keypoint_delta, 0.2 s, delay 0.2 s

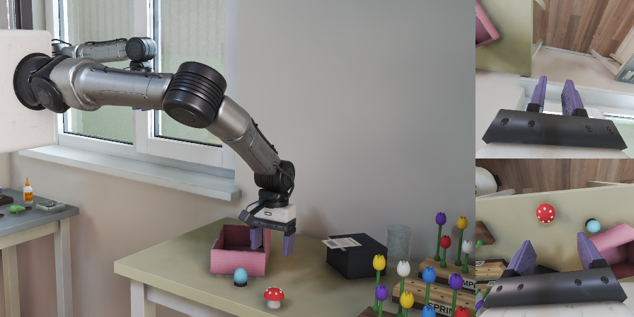R 91 497 1345, 0 100 1, -87 0 49, 72. L -290 240 1852, 0 100 0, -81 0 58, 28. Base. Camera 1573, 0 21 98, 100 -2 0

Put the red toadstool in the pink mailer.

R506536474496500491507501507 L500500500
